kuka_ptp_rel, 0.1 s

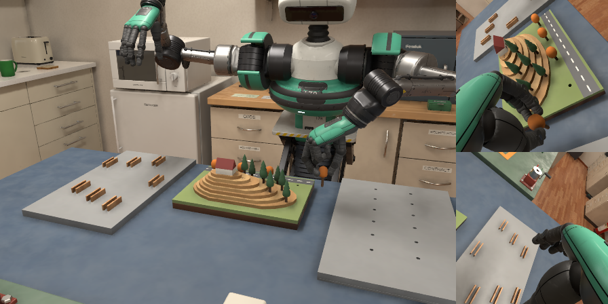R joints 119 86 -65 110 -89 97 -156, 431 -392 323, 0 -1 -100, 100 0 0, 96, tips 15 -12 123, 21 106 124, 4 106 125, -13 107 122, -28 104 102. L joints 97 49 -83 96 112 -66 -41, 516 98 98, 0 0 -100, -11 99 0, 14, tips 15 -31 124, 24 -60 125, 6 -60 125, -10 -42 57, -22 -42 51. Torso joints 199. Base. Camera 1365 198 453, -87 -34 -35, -36 93 -2

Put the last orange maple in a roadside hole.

R: PTP_REL {A1 -0.13, A2 0.04, A3 -0.12, A4 0.02, A5 -0.05, A6 -0.17, A7 -0.02}
L: PTP_REL {A1 0.18, A2 -1.19, A3 -0.53, A4 2.11, A5 -0.61, A6 0.78, A7 1.88}
L: GRIP(0.1)
